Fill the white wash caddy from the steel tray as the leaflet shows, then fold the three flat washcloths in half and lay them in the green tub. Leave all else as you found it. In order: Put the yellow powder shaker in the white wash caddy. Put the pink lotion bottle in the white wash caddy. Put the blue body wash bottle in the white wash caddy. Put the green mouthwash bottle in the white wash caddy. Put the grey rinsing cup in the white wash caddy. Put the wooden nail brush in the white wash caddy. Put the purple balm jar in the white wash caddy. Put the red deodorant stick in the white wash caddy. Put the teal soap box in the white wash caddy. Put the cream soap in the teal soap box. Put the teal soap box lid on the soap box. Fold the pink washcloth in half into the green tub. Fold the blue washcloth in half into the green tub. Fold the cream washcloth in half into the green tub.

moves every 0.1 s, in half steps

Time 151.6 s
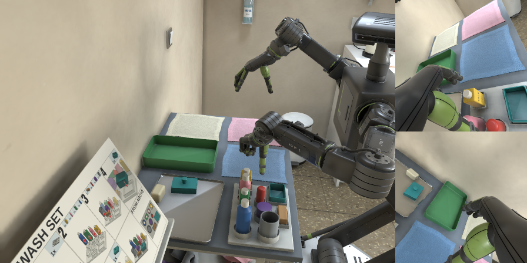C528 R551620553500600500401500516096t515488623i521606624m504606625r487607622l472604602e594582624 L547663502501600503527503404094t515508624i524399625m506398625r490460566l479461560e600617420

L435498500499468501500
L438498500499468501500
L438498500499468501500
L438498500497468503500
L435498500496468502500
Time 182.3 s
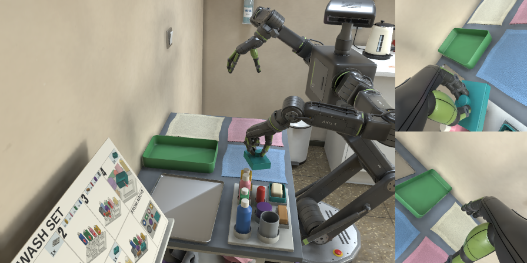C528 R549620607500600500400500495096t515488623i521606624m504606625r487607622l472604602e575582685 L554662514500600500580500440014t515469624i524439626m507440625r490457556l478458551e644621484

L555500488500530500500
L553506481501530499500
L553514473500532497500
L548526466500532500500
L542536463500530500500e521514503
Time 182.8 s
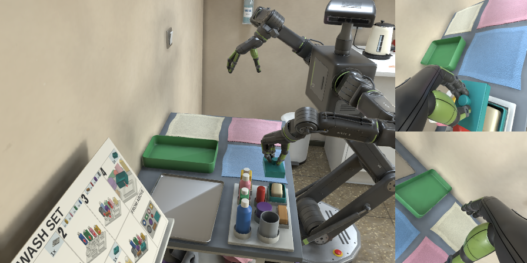C528 R549620607500600500400500495096t515488623i521606624m504606625r487607622l472604602e575582685 L566666508500600501562501422014t515469624i524439626m507440625r490457556l478458551e653625484

L530544471500520500500e516512504
L516544480e507508501
L507538487e501504501
L503530494499500499500t502487496m499506497
L500514500
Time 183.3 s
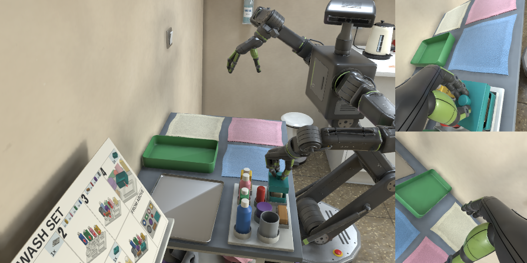C528 R549620607500600500400500495096t515488623i521606624m504606625r487607622l472604602e575582685 L571677502500600501555501416014t515469624i524439626m506440625r490457556l478458551e655627484

hold
hold
L501496501
hold
L500500500500502494500
L499506501500502492500
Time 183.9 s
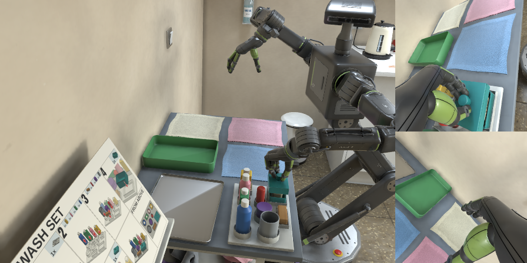C528 R549620607500600500400500495096t515488623i521606624m504606625r487607622l472604602e575582685 L571678502502600501555500416014t515469624i524439626m506440625r490457556l478458551e654626484

L499510501500502492500
L500512503
L501512501
L503514503
L503514503
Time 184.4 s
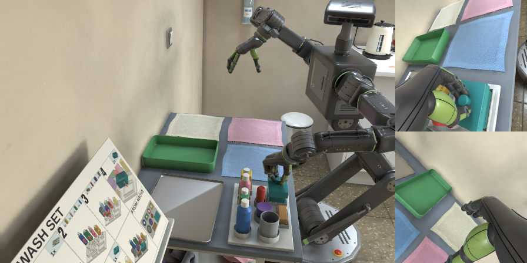C528 R549620607500600500400500495096t515488623i521606624m504606625r487607622l472604602e575582685 L570682502506600500554497416014t515469624i524439626m506440625r490457556l478458551e651625484

L501512501
L501510501
L500506503
L500502503
hold
hold
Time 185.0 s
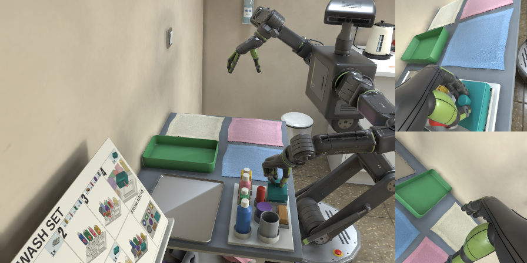C528 R549620607500600500400500495096t515488623i521606624m504606625r487607622l472604602e575582685 L570685502506600500554497416014t515469624i524439626m506440625r490457556l478458551e651625484

L504502501500500503500
L504504501500500506500
L504506501502502507500
L504506501500500506500
Lt501487496i499508497
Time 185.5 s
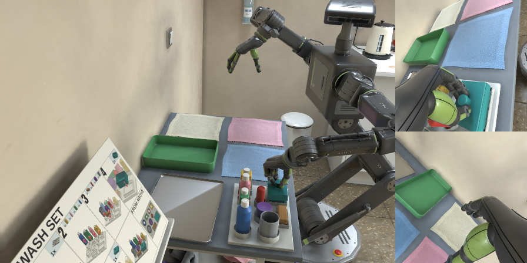C528 R549620607500600500400500495096t515488623i521606624m504606625r487607622l472604602e575582685 L570685502501600501554500416014t515469624i524439626m506440625r490457556l478458551e653626484

hold
hold
Lt500494498i499504499m500502499
Lt500501500i500499500m500500501
Lt500503500i500497500m500498500
Lt500504500i500496500m500496500
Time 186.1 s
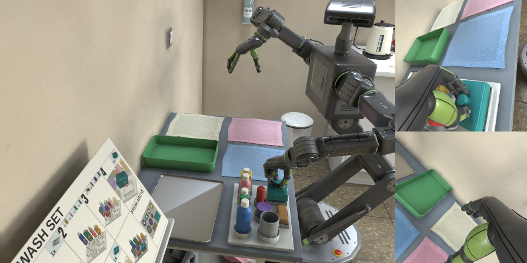C528 R549620607500600500400500495096t515488623i521606624m504606625r487607622l472604602e575582685 L570686502501600501554500416016t515470624i524438625m506439625r490457556l478458551e653626484

Lt500510500i500490500m500490499r500501502l500501501
Lt500511501m500490500r500503503l501502505
Lt500511501m500494500r500502506l500501503
Lt500508501r500501504l501502503
Li499500500m501500500l501502503
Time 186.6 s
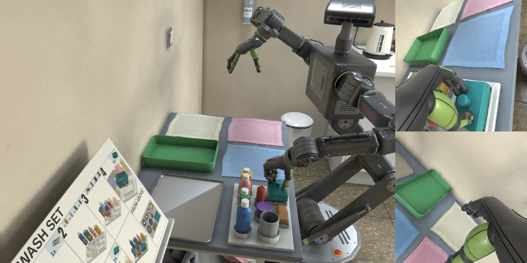C528 R549620607500600500400500495096t515488623i521606624m504606625r487607622l472604602e575582685 L571686502501600501554500416037t515481624i524428625m506429625r490460562l478461556e653626484

Lr500500502
Lt499502500r500500502l500500502
Lt499501500r500500502
Lt499500500r500500502l500500501
L503492503t499499500r500500502l500500502
L503480503r500500502
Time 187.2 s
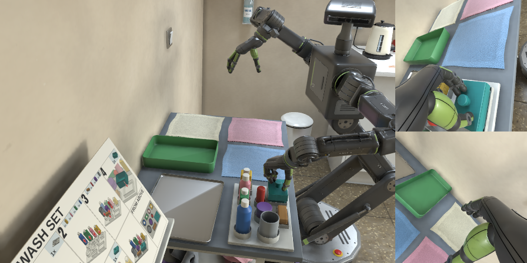C528 R549620607500600500400500495096t515488623i521606624m504606625r487607622l472604602e575582685 L571686502501600501554500416038t515482625i523429625m507429625r490460565l478461559e653626484

L502464504t500496500
L503452508
L508444521499506504500
L513440533496516507500
L516444548495524509500
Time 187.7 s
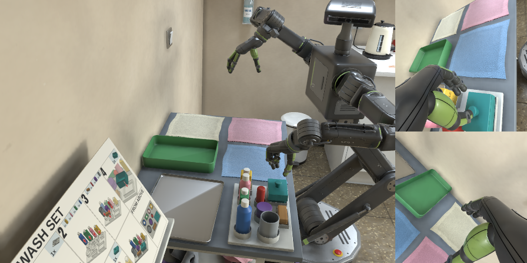C528 R549620607500600500400500495096t515488623i521606624m504606625r487607622l472604602e575582685 L572672507497600499547500412034t515478625i523429625m507429625r490460566l478461560e655627484

L516454556496524510500
L517466564497524509500
L517478570497522506500
L516486574499520504500
L516490577500520506500
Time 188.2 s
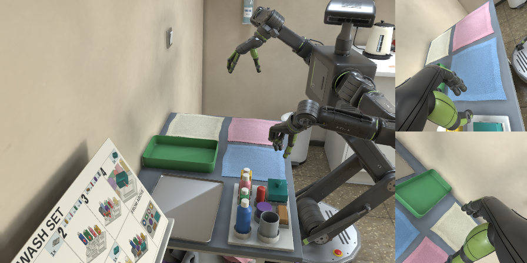C528 R549620607500600500400500495096t515488623i521606624m504606625r487607622l472604602e575582685 L576665524490600498528501404034t515478625i523429625m507429625r490460566l478461560e655626484

L514490573500518506500
L512492566499516504500
L512494555499514504500
L510494542500510503500
L507496525501506501500
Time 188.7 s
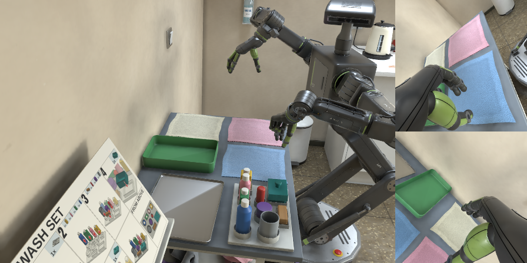C528 R549620607500600500400500495096t515488623i521606624m504606625r487607622l472604602e575582685 L578664539486599499516501401034t515478625i523429625m507429625r490460566l478461560e652625484

L505498513
L502498504
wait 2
Rm500499500
Ri498500500m500485500r500492501l500499501
Ri496500500m500453485r500462496l502480507
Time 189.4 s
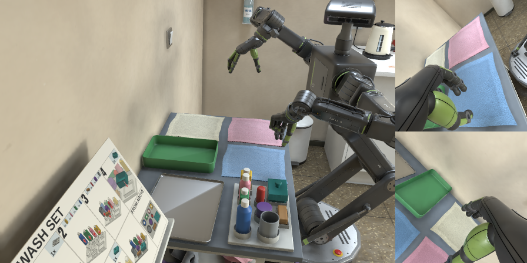C528 R549620607500600500400500495096t515488623i520606624m504596625r487601622l472603603e575582685 L578664539486599499515501401034t515478625i523429625m507429625r490460566l478461560e651624484

Ri495500500m501445465r502438471l505448498
Rm502460454r502448450l507438471
Ri498500500m502484465r503475452l505460452
hold
Rl500501483
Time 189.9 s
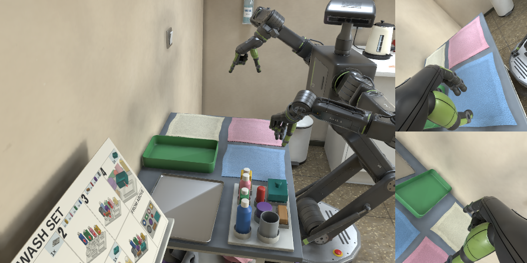C528 R549620607500600500400500495072t515488623i515605624m506544575r490540568l478538563e575582685 L578664539486599499515501401034t515478625i523429625m507429625r490460566l478461560e651624484

Rl501500498
Rr500501499l501500498 Lt500501500i500498501
Lt500508501i499490502m499508496
Lt500520501i496478501m498524477
Lt500528500i494474499m499525462
Lt500525497i493477496m498515463
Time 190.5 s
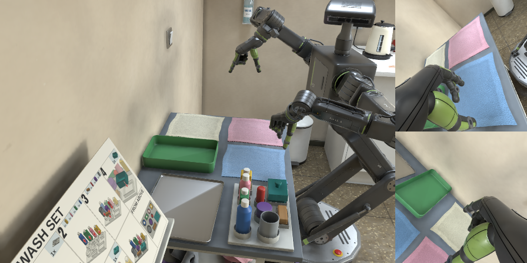C528 R549620607500600500400500495072t515488623i515606624m506544575r490540566l479539560e575582685 L578664539486599499515501401052t515497626i521408627m505452601r490460566l478461560e651624484

Lm501505474
Li498495498
Li499497499m501501494
Lm500500498
hold
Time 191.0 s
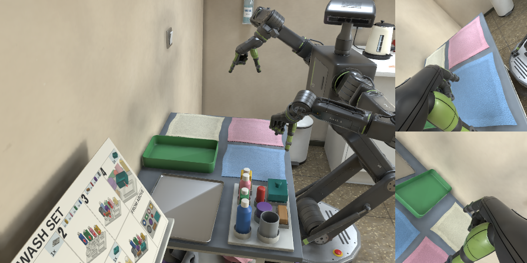C528 R549620607500600500400500495072t515488623i515606624m506544575r490540566l479539560e575582685 L578664539486599499515501401071t515512623i515395624m506457575r490460566l478461560e651624484

hold
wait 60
R506502500497500497500
R513508495493500493500e499502501
R518514492488500486500e500502506
R526518489484500479500e499504510
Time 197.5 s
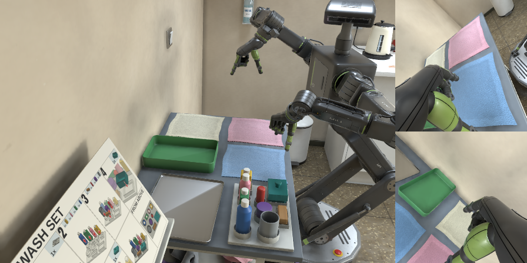C528 R552622605506600495400505494072t515488623i515606624m506544575r490541566l479539560e575582686 L578664539486599499515501401071t515512623i515395624m506457575r490460566l478461560e651624484

R535520483479500475500e498508511
R543522480475502468500e498508514
R551522477470506462500e498510517
R560516474466508455500e499512521
R565510471463512446500e498514523
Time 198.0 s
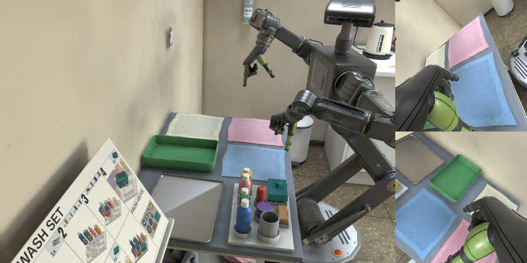C528 R565627597535589471407535493072t515488623i515606624m506544575r490541566l479539560e575585691 L578664539486599499515501401071t515512623i515395624m506457575r490460566l478461560e651624484

R570498469461518439500e498516526
R571486468459524432500e498518528
R564474469459528427500e500520530
R555458470459534421500e501520534
R541444473459540415500e501524534
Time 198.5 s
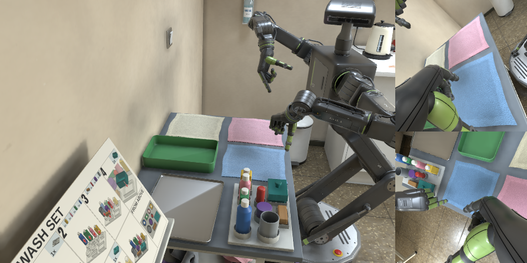C528 R583621587565536433443581489072t515488623i515606624m506544575r490541566l479539560e575589698 L578664539486599499515501401071t515512623i515395624m506457575r490460566l478461560e651624484

R520436478463546408500e503524535
R498430485465550402500e504524537
R473432491468554399500e506526538
R448442501470556394500e507526537
R425458513475558392500e509526538
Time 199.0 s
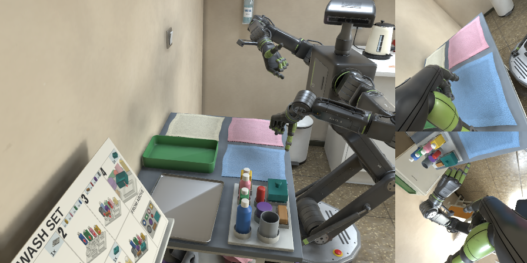C528 R578601582522465409519593469072t515488623i515606624m506544575r490541566l479539560e577595708 L578664539486599499515501401071t515512623i515395624m506457575r490460566l478461560e651625484

R409478525479560393500e510526536
R402502538482560393500e511526535
R399528548485560393500
R403552557489562394500
R413574567492560397500
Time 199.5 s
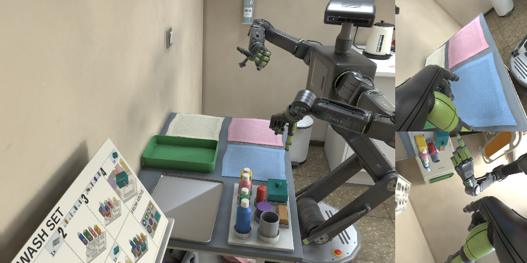C528 R548605593435475428561539431072t515488623i515606624m506544575r490541566l479539560e580602718 L578664539486599499515501401071t515512623i515395624m506457575r490460566l478461560e651624484

R432592573495558403500e515524531
R451602577498556408500
R470608579499556412500
R489606580501552419500
R506604576504548425500
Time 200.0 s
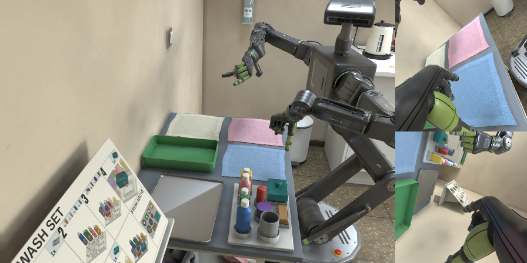C528 R536635615414543471530495405072t515488623i515606624m506544575r490541566l479539560e584607725 L578664539486599499515501401071t515512623i515395624m506457575r490460566l478461560e651625484

R520594570507542433500e512514517
R528580564508538442500
R533570555507534449500
R534558548508528456500
R533546538509522464500
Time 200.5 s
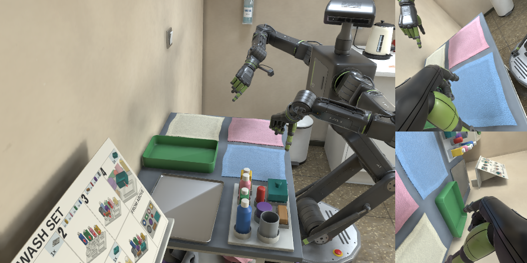C528 R544659632443582500493495400072t515488623i515606624m506544575r490541566l479539560e588610729 L578664539486599499515501401071t515512623i515395624m506457575r490460566l478461560e651624484

R527532530506516473500
R519520520504512481500
R510510512501506490500
R506502505
hold
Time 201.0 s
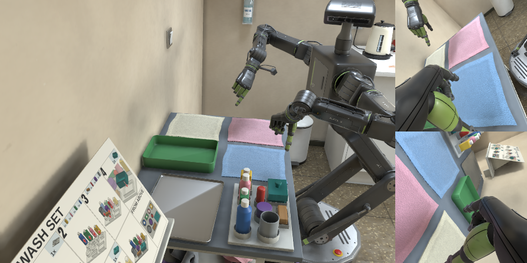C528 R549664637457590507483500401072t515488623i515606624m506544575r490541566l479539560e589611731 L578664539486599499515501401071t515512623i515395624m506457575r490460566l478461560e651624484

R501498501
hold
hold
hold
R500498503
R502496504
hold
R501498501
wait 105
